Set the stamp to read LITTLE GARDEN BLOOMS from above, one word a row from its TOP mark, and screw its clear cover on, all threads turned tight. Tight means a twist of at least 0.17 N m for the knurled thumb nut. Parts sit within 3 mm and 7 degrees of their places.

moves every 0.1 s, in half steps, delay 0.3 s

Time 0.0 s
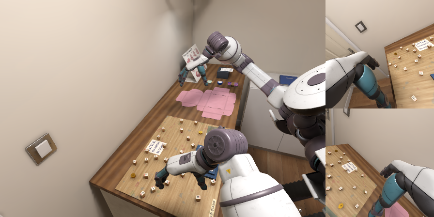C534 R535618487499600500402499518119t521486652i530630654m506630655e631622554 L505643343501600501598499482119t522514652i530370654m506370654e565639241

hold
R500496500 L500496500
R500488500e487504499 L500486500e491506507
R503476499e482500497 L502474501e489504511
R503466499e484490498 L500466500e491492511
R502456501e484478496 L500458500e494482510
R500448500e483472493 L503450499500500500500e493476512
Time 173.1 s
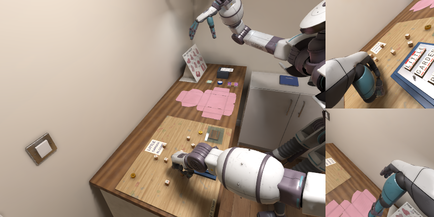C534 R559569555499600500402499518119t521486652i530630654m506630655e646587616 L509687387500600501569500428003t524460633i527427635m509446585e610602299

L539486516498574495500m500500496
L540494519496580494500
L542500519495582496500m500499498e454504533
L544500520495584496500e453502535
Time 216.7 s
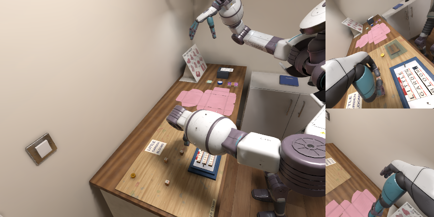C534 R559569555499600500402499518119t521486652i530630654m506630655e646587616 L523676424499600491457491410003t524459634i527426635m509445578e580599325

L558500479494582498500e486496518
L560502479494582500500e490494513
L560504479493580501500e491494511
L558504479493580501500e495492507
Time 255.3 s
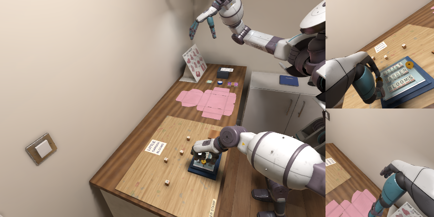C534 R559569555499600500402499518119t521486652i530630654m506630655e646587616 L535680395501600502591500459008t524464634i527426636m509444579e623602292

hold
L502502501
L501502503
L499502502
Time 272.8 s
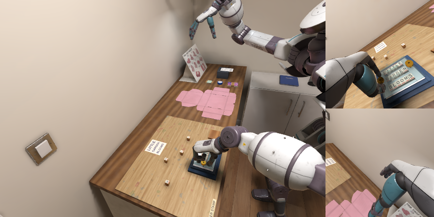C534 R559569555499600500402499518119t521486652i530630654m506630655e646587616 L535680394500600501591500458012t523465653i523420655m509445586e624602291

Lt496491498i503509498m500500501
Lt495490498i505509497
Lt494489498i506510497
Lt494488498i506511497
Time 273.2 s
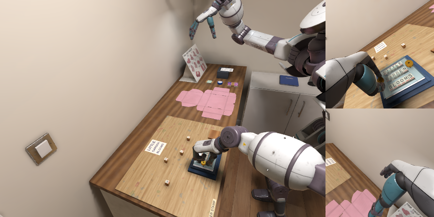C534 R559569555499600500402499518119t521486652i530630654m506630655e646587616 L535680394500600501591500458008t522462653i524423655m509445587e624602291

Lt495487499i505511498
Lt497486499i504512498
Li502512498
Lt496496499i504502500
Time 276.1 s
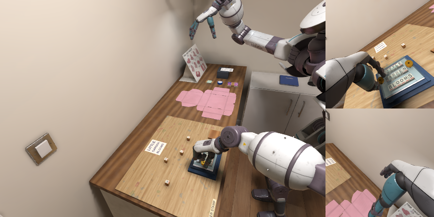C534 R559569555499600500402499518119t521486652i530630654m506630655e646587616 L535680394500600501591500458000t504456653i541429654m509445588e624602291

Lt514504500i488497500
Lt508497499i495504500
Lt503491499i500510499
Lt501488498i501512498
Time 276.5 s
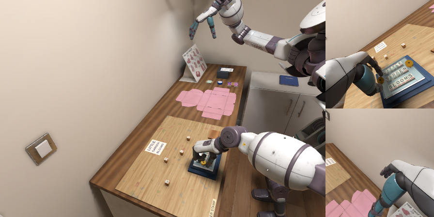C534 R559569555499600500402499518119t521486652i530630654m506630655e646587616 L535680394500600501591500458014t519466653i526418654m509445588e624602291

Lt498491498
Lt497491498i502509498
Lt496491498i504509498
Lt495490498i506510497
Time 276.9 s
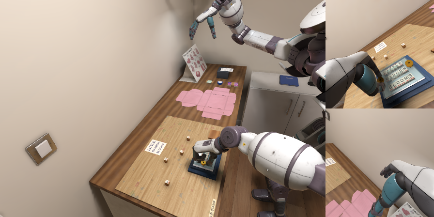C534 R559569555499600500402499518119t521486652i530630654m506630655e646587616 L535680394500600501591500458008t523462653i523423655m509445588e624602291

Lt494489498i506511497
Lt495488498i506511497
Lt496487499i504512498
Lt498487499i503512498
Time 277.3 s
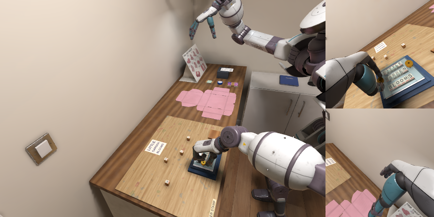C534 R559569555499600500402499518119t521486652i530630654m506630655e646587616 L535680394500600501591500458006t518461653i528424655m509445588e624602291

Lt499487499
Lt495497500i503501500
Lt495500500i505498500
Lt497502500i504496500
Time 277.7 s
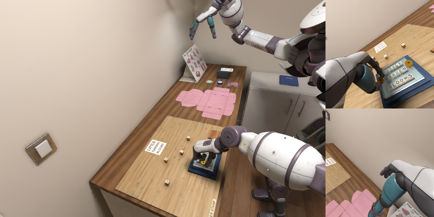C534 R559569555499600500402499518119t521486652i530630654m506630655e646587616 L535680394500600501591500458000t509457653i537429655m509445588e624602291

Lt502506500i498493500
Lt510509500i490491500
Lt516510500i484492500
Lt516506499i486496500
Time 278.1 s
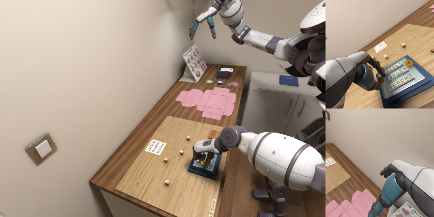C534 R559569555499600500402499518119t521486652i530630654m506630655e646587616 L535680394500600501591500458000t504457653i541428655m509445588e624602291

Lt510500499i492501500
Lt505493498i498507498
Lt502489498i501511498
Lt499490498i501510498
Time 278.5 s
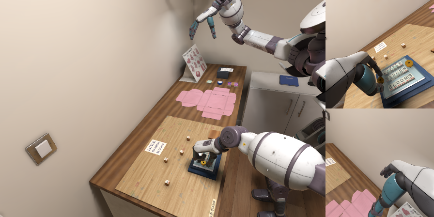C534 R559569555499600500402499518119t521486652i530630654m506630655e646587616 L535680394500600501591500458013t521466653i525419655m509445588e624602291

Lt498491498
Lt497491499i503509498
Lt496490498i505509497
Lt494489498i506510497
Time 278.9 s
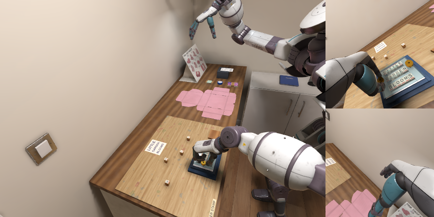C534 R559569555499600500402499518119t521486652i530630654m506630655e646587616 L535680394500600501591500458008t522462653i524423655m509445588e624602291

Lt494488498i506511497
Lt494487498i505512498
Lt496486499i504512498
Lt498486498i502512497
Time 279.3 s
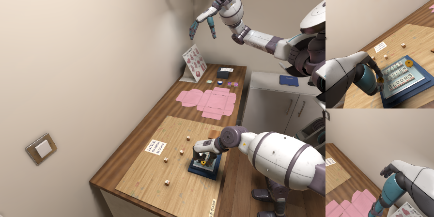C534 R559569555499600500402499518119t521486652i530630654m506630655e646587616 L535680394500600501591500458006t516461653i531424655m509445588e624602291

Lt495495500i503503500
Lt495499499i504499500
Lt495501499i504497500
Lt500504500i501495500
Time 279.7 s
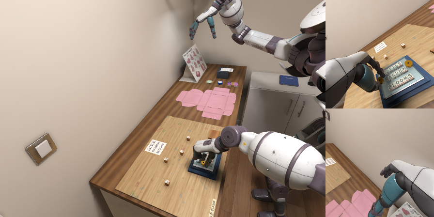C534 R559569555499600500402499518119t521486652i530630654m506630655e646587616 L535680394500600501591500458000t507456653i538430655m509445588e624602291

Lt507508500i493492500
Lt515510500i486491500
Lt517508500i484493500
Lt512502500i489498500
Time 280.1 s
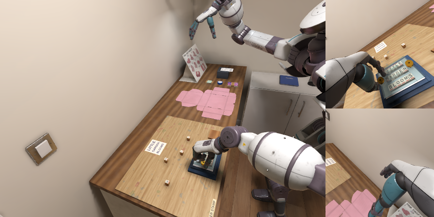C534 R559569555499600500402499518119t521486652i530630654m506630655e646587616 L535680394500600501591500458004t506459653i539425655m509445588e624602291

Lt507495499i496505499
Lt502490498i500510498
Lt501489498i501511498
Lt498491498i501510498
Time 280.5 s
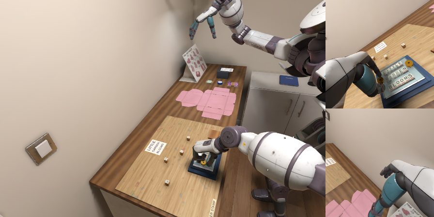C534 R559569555499600500402499518119t521486652i530630654m506630655e646587616 L535680394500600501591500458012t522465653i523420655m509445588e624602291

Lt497491498i502509498
Lt496491498i504510497
Lt495490498i506510497
Lt495489498i507511497
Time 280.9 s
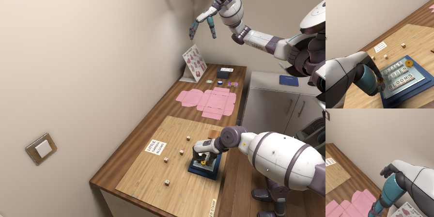C534 R559569555499600500402499518119t521486652i530630654m506630655e646587616 L535680394500600501591500458008t521462653i524423655m509445588e624602291

Lt495488499i506511498
Lt496487499i504512498
Lt498487499i503512498
Lt500488498
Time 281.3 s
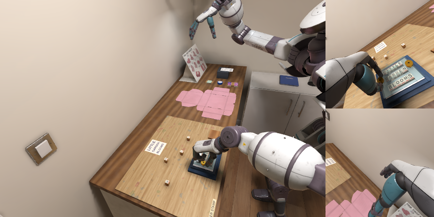C534 R559569555499600500402499518119t521486652i530630654m506630655e646587616 L535680394500600501591500458004t514460653i532426654m509445588e624602291

Lt496498500i504501500
Lt494501500i504497500
Lt497503500i503495500
Lt504507500i497492500
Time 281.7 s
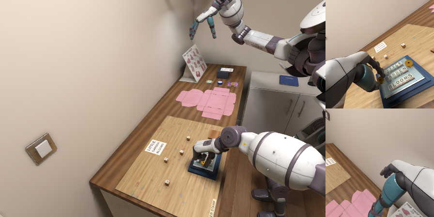C534 R559569555499600500402499518119t521486652i530630654m506630655e646587616 L535680394500600501591500458000t507455653i538431655m509445588e624602291

Lt512509500i488491500
Lt517509500i483492500
Lt515505499i487496500
Lt509498499i494503499
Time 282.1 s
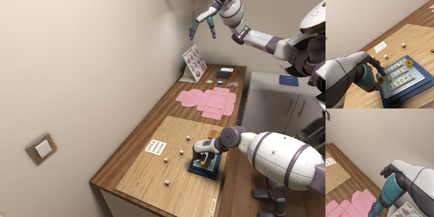C534 R559569555499600500402499518119t521486652i530630654m506630655e646587616 L535680394500600501591500458007t509461653i536423655m509445588e624602291

Lt503492499i499509499
Lt501489498i501511498
Lt498491498i501510498
Lt498491498
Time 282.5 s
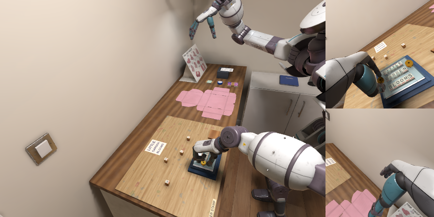C534 R559569555499600500402499518119t521486652i530630654m506630655e646587616 L535680394500600501591500458010t523463653i524422654m509445588e624602291

Lt496491498i503509498
Lt495490498i505510498
Lt494489498i506510498
Lt494488498i506511497
Lt495486498i505512497
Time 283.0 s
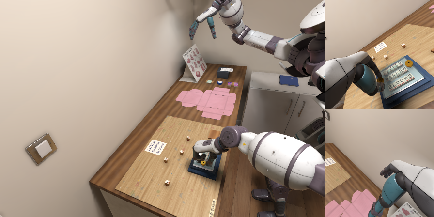C534 R559569555499600500402499518119t521486652i530630654m506630655e646587616 L535680394500600501591500458008t520462653i526423655m509445588e624602291

Lt497486498i504512497
Lt499486499i502512498
Lt495496500i503502500
Lt494499500i504499500
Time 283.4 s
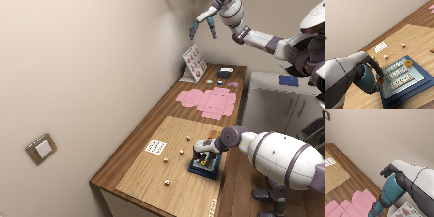C534 R559569555499600500402499518119t521486652i530630654m506630655e646587616 L535680394500600501591500458001t510458653i535428655m509445588e624602291

Lt495501499i504497500
Lt501505499i500494500
Lt509509500i492491500
Lt516510500i485491500
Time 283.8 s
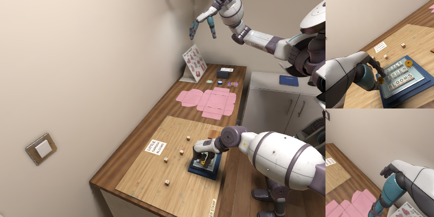C534 R559569555499600500402499518119t521486652i530630654m506630655e646587616 L535680394500600501591500458000t504456653i541429655m509445588e624602291

Lt517507500i485494500
Lt511501499i490500499
Lt505494499i496506499
Lt502489498i500511498
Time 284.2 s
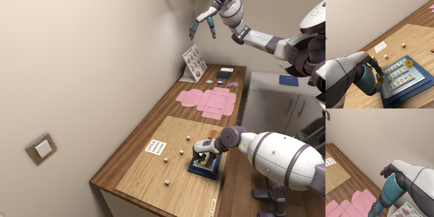C534 R559569555499600500402499518119t521486652i530630654m506630655e646587616 L535680394500600501591500458013t518465653i528419655m509445588e624602291

Lt499490499i502511499
Lt498492498
Lt497491498i503509498
Lt496491498i504509497
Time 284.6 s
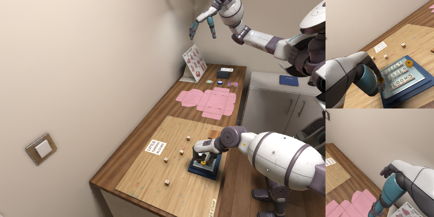C534 R559569555499600500402499518119t521486652i530630654m506630655e646587616 L535680394500600501591500458008t523462653i524422655m509445588e624602291

Lt495490498i505510497
Lt495488498i506511497
Lt495487499i505511498
Lt496487499i504512498
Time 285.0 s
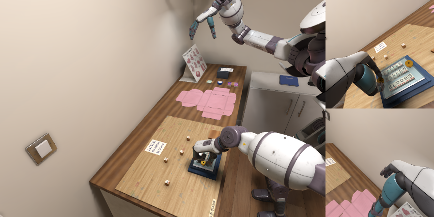C534 R559569555499600500402499518119t521486652i530630654m506630655e646587616 L535680394500600501591500458007t518461653i528424655m509445588e624602291

Lt498487499i502512498
Lt496496500i504503500
Lt496499499i504500499
Lt496501499i505498499
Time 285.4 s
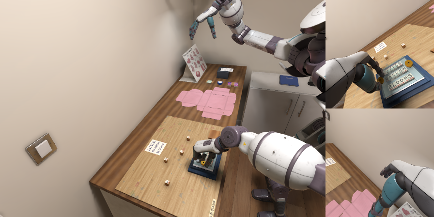C534 R559569555499600500402499518119t521486652i530630654m506630655e646587616 L535680394500600501591500458000t509457653i536429655m509445588e624602291

Lt499503500i502496500
Lt505508500i495492500
Lt513510500i487490500
Lt517509500i483492500
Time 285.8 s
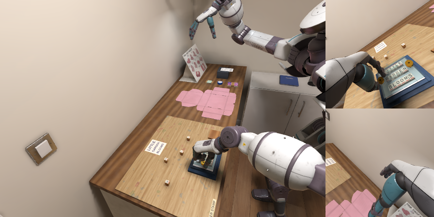C534 R559569555499600500402499518119t521486652i530630654m506630655e646587616 L535680394500600501591500458000t504457653i541428654m509445588e624602291

Lt514504500i488497500
Lt507497499i494504499
Lt503490499i500510499
Lt501488498i501511498
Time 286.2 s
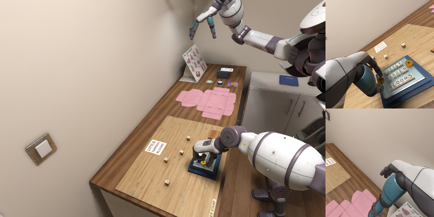C534 R559569555499600500402499518119t521486652i530630654m506630655e646587616 L535680394500600501591500458014t521466653i525418655m509445588e624602291

Lt498491498i501509498
Li502509498
Lt496491498i504509498
Lt495490498i505510498
Lt494489498i506511497
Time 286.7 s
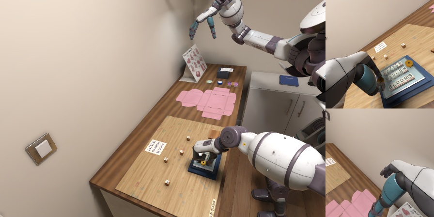C534 R559569555499600500402499518119t521486652i530630654m506630655e646587616 L535680394500600501591500458008t522462653i524423654m509445588e624602291

Lt494487498i506511497
Lt495486498i505512497
Lt497486499i503512498
Lt499487499i501511498
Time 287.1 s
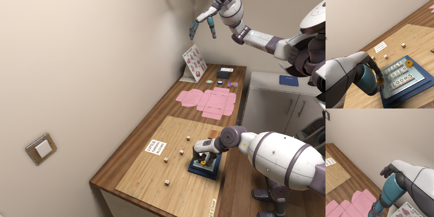C534 R559569555499600500402499518119t521486652i530630654m506630655e646587616 L535680394500600501591500458006t516461653i530424655m509445588e624602291

Lt496497500i504501500
Lt495500499i505498500
Lt496502499i503496500
Lt502506499i498493500
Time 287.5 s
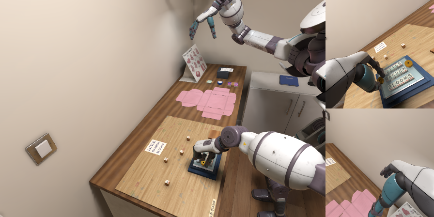C534 R559569555499600500402499518119t521486652i530630654m506630655e646587616 L535680394500600501591500458000t508456653i537430655m509445588e624602291

Lt510509500i490491500
Lt516509500i484492500
Lt516505500i486496500
Lt510500499i492501499
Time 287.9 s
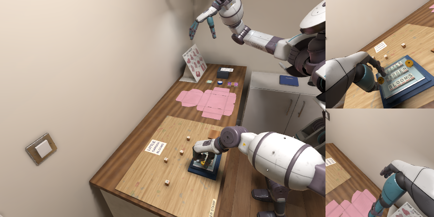C534 R559569555499600500402499518119t521486652i530630654m506630655e646587616 L535680394500600501591500458004t506459653i539425655m509445588e624602291

Lt505493499i498507499
Lt502489498i501511498
Lt498491499i501510499
Lt498492499
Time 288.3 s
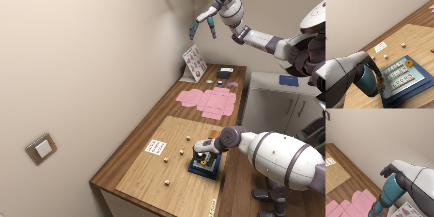C534 R559569555499600500402499518119t521486652i530630654m506630655e646587616 L535680394500600501591500458012t523465652i524420654m509445588e624602291

Lt497491499i503509498
Lt496491498i505510497
Lt495490498i506511497
Lt495488498i506511497
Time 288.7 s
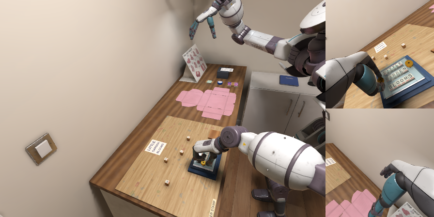C534 R559569555499600500402499518119t521486652i530630654m506630655e646587616 L535680394500600501591500458008t522462653i524423655m509445588e624602291

Lt495487498i505512497
Lt497487498i504512497
Lt499487499i502512498
L498502499t496496500i503503500
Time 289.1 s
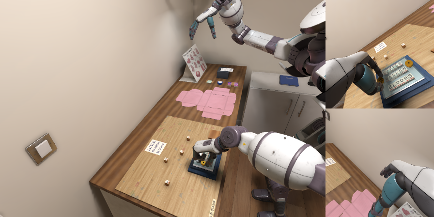C534 R559569555499600500402499518119t521486652i530630654m506630655e646587616 L535680394500600501591500458004t514460653i532425655m509445588e624602291

Lt495499500i504499500
Lt495501500i504497500
Lt499504500i500495500
Lt507508500i493492500
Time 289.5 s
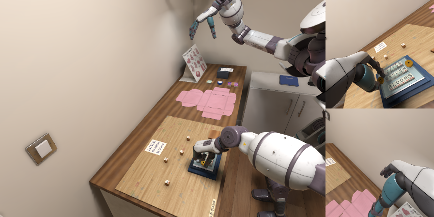C534 R559569555499600500402499518119t521486652i530630654m506630655e646587616 L535680394500600501591500458000t507456653i538430655m509445588e624602291

Lt515510500i486491500
Lt517508500i484493500
Lt513503499i490498500
Lt507496499i496505499
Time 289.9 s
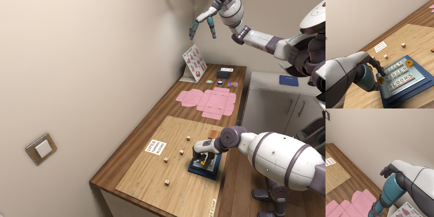C534 R559569555499600500402499518119t521486652i530630654m506630655e646587616 L535680394500600501591500458006t508460653i536423655m509445588e624602291

Lt502490498i500510498
Lt501489498i501511498
Lt498491498
Lt497491498i502509498
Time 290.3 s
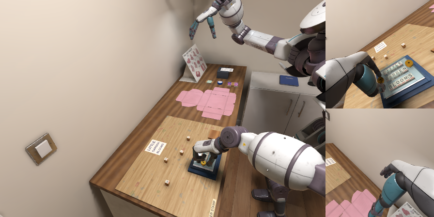C534 R559569555499600500402499518119t521486652i530630654m506630655e646587616 L535680394500600501591500458010t523464653i524421654m509445588e624602291

Lt495491498i504509497
Lt495490498i506510497
Lt494489498i507511497
Lt494487499i506511498
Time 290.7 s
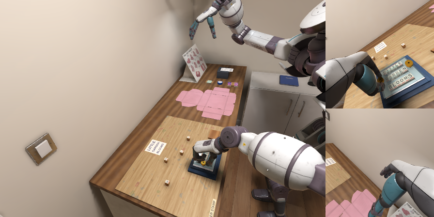C534 R559569555499600500402499518119t521486652i530630654m506630655e646587616 L535680394500600501591500458008t521462653i525423655m509445588e624602291

Lt495486499i504512498
Lt497486499i502512498
hold
Lt496498499i504501500
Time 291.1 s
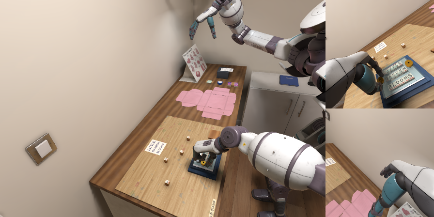C534 R559569555499600500402499518119t521486652i530630654m506630655e646587616 L535680394500600501591500458003t511459654i535427655m509445588e624602291

Lt495500499i505498500
Lt496502499i503496500
Lt503506500i497492500
Lt512510500i489491500
